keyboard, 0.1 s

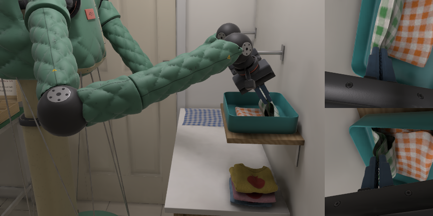R 320 322 948, 54 81 22, -84 54 9, 4. L 333 317 1086, 47 80 -37, -84 53 9, 2. Base. Camera 1477, -1 34 94, 100 2 0

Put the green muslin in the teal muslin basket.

R> a6 f6 j2 x4 L> a7 f6 w1 j1 z3
